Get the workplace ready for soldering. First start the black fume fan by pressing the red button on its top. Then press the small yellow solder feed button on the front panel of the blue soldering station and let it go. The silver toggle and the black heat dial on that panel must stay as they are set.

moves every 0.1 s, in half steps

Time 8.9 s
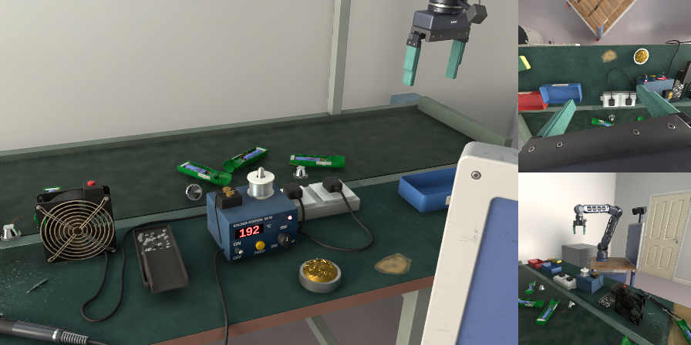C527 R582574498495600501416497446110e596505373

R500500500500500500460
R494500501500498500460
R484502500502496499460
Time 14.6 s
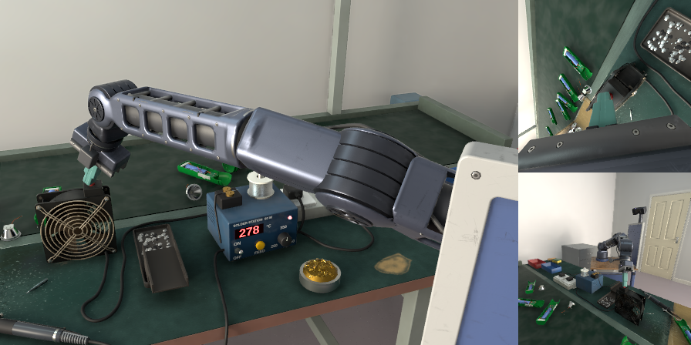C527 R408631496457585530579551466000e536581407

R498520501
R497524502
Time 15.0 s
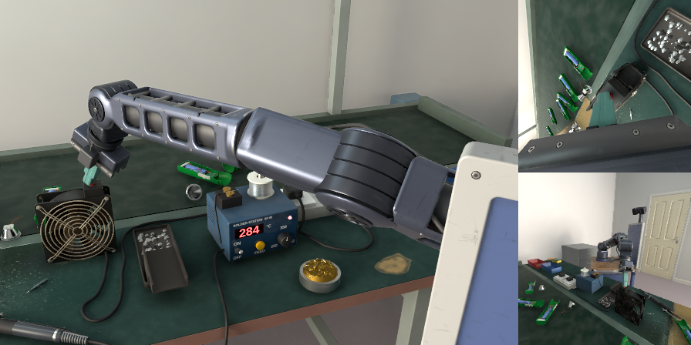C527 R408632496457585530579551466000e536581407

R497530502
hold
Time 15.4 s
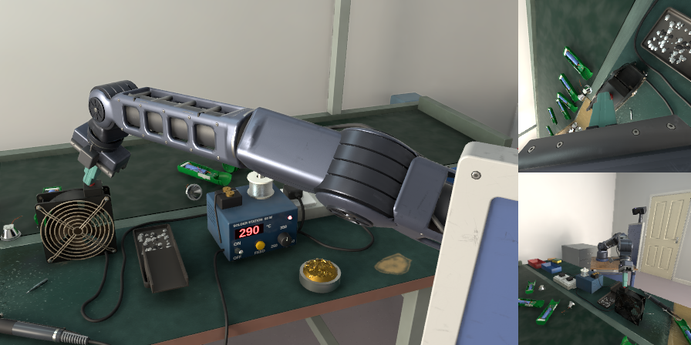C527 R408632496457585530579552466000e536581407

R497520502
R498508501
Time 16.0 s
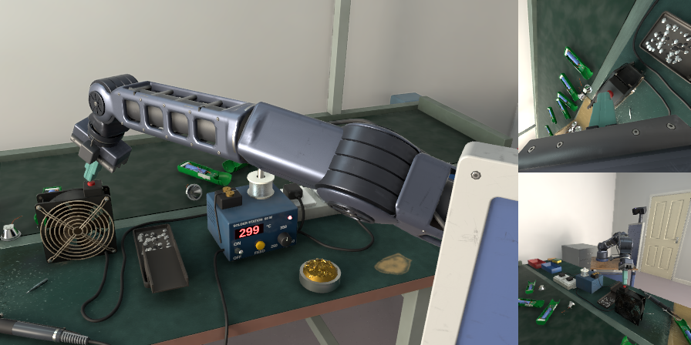C527 R410628496458586530580551467000e537577405

R593458457510486494500
R609476450514484492500
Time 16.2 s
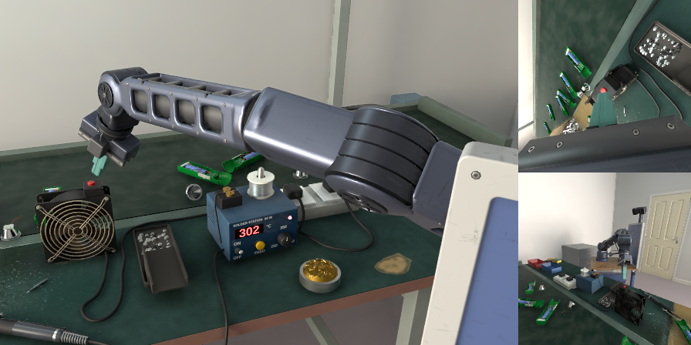C527 R416624492458585530581551471000e539568396

R623494449516482491500
R626506447517478490500
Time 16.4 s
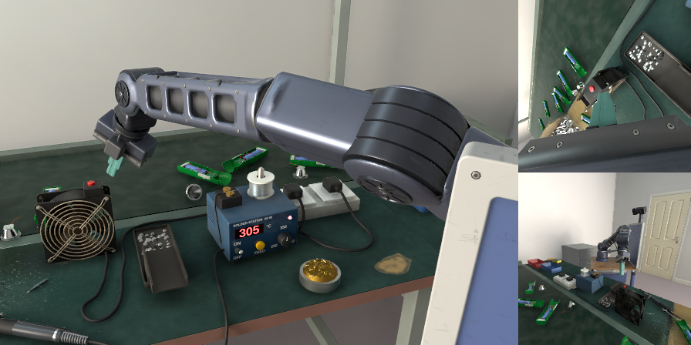C527 R424622489458585532583550476000e543558385

R626516447517476490500e568390413
R626520450519474489500e573396429
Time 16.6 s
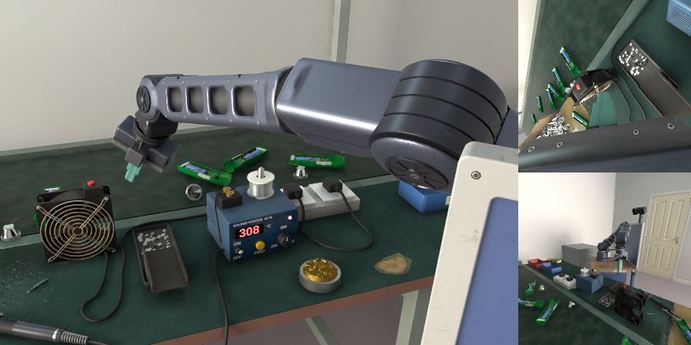C527 R437623484457584533586549486000e548549377

R626526454519474489500e576402443
R627530456521474488500e576410455
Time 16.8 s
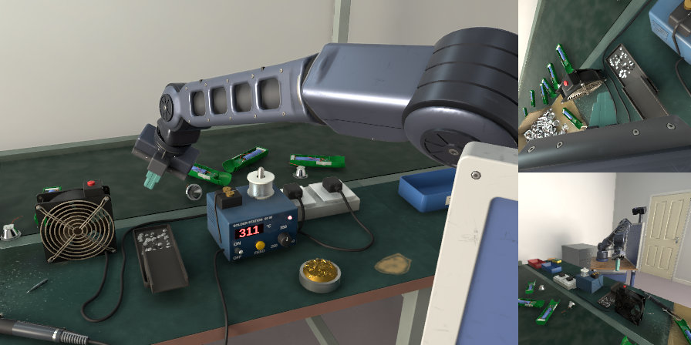C527 R447625480457583535588547496000e554540372

R626536459520474486500e578414468
R625538462520474486500
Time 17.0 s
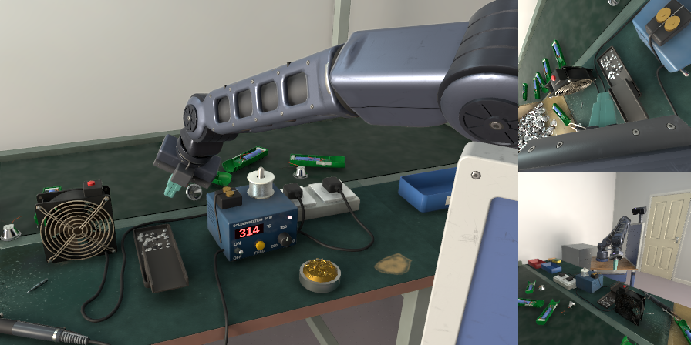C527 R457628476457582537589544505000e561533369

R624542467521474488500
R623544470519474489500e576430505
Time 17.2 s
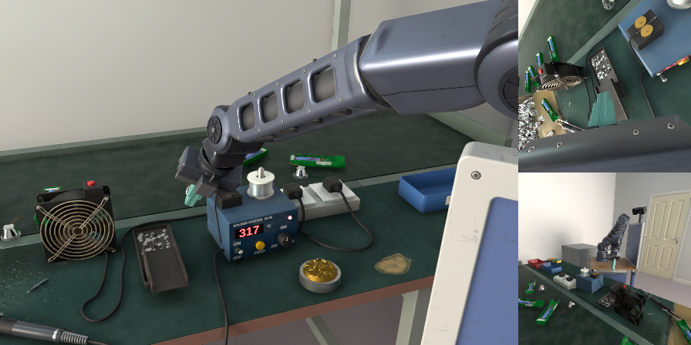C527 R465631474457582538590542512000e568526368

R623548479519476489500e567440508
R621550487517476490500e560450517
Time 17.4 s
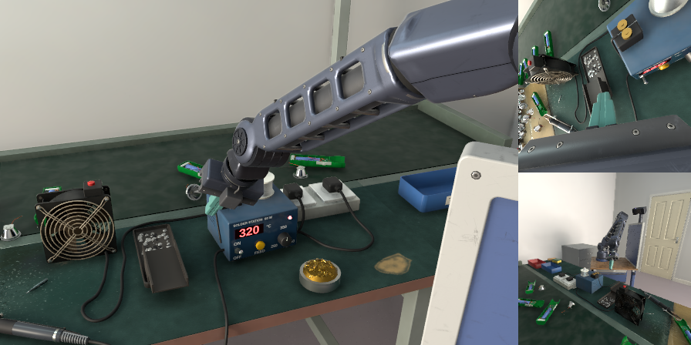C527 R478635471456581540590537523000e574520369

R611552497516480491500e551458533
R598552507511484491500e551460558
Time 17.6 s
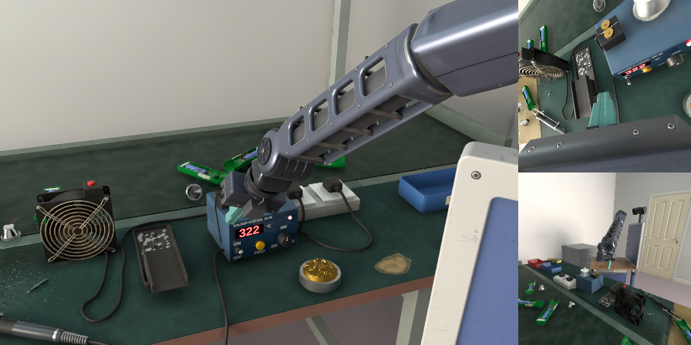C527 R488640471455580541589534531000e579516372

R582546511509486492500e550464577
R563536518508490493500e540472576
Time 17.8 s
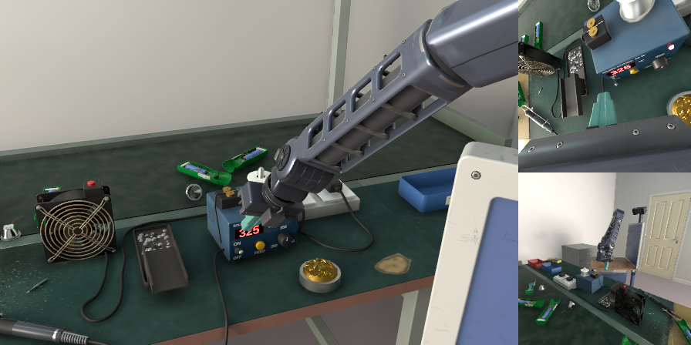C527 R495644472456579542588531535000e583513378

R545528518e524486555
R531526519503494498500e501500527
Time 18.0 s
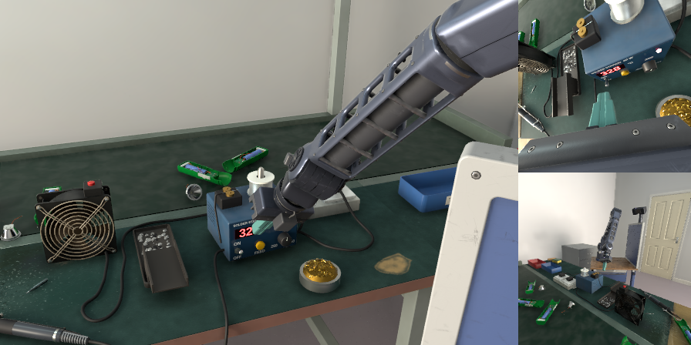C527 R499646473456579542588529538000e586511384

R528524521503494498500e481512495
R523524521e467522477
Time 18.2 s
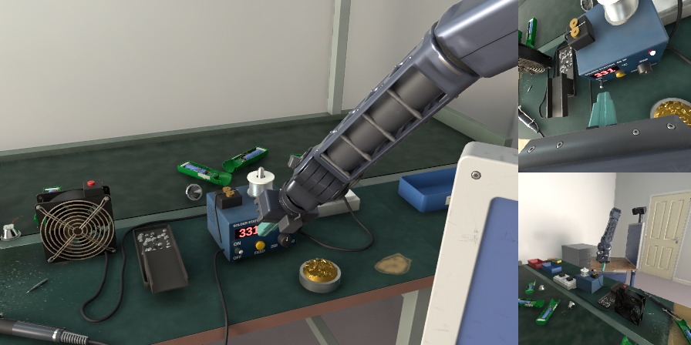C527 R502648475456579542587528539000e585512385

R517518522503496498500e463524470
R513512518e471520477
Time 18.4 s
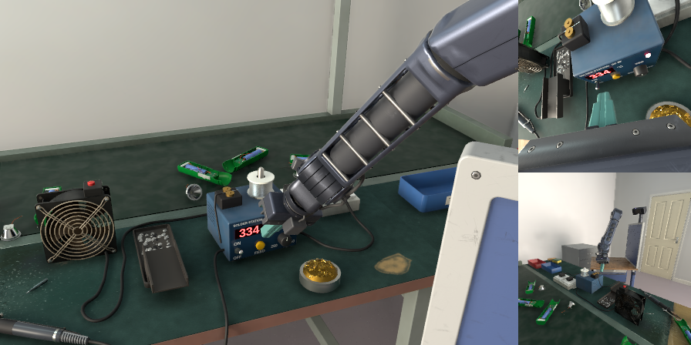C527 R503650477455579542587527541000e582514382

Re483512486
R503502505
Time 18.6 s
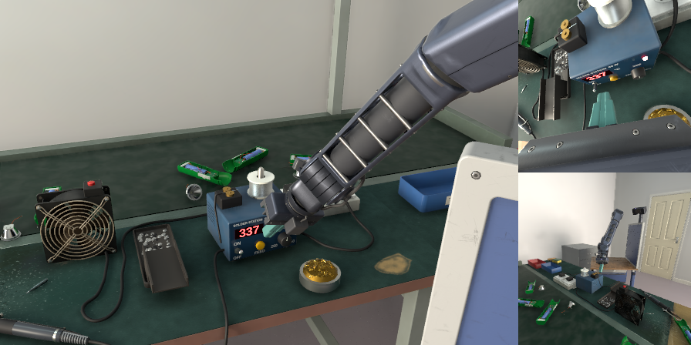C527 R504651478455579542587527541000e580515381

hold
hold
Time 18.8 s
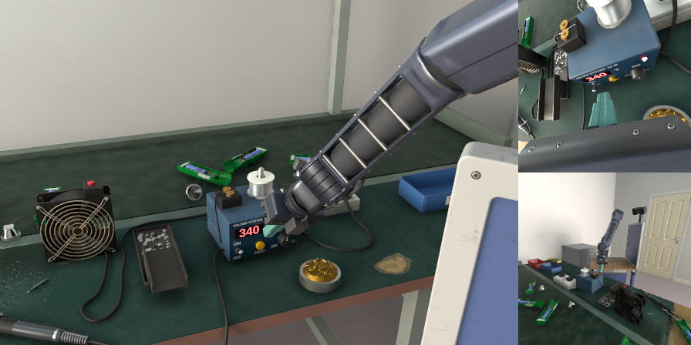C527 R504651478455579542587527541000e580515380

hold
hold
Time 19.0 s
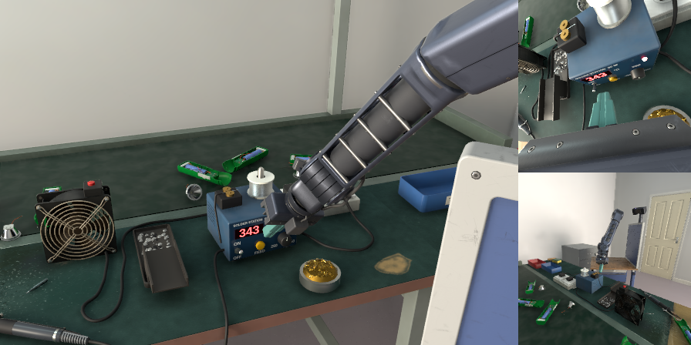C527 R504651478455579542587527541000e580515380

hold
hold
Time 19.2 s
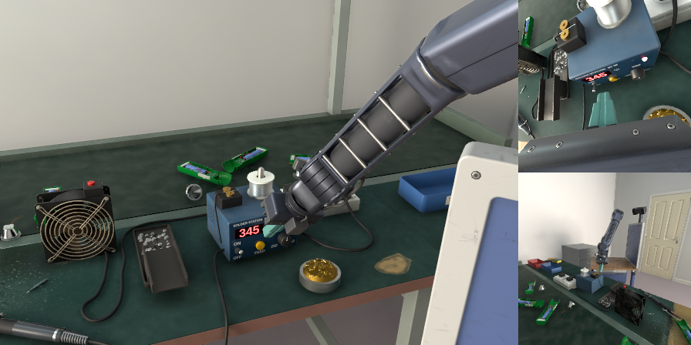C527 R504651478455579542587527541000e580515380

hold
hold
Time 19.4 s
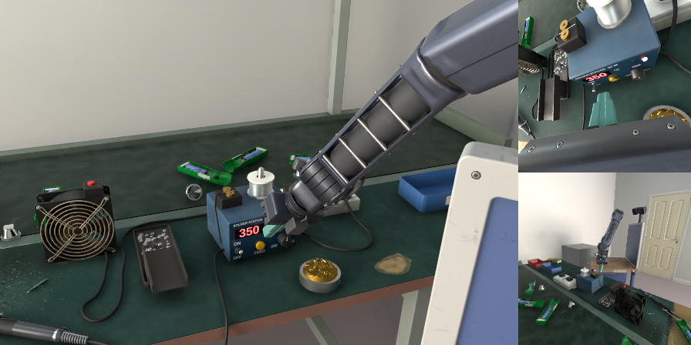C527 R504651478455579542587527541000e580515380

hold
hold
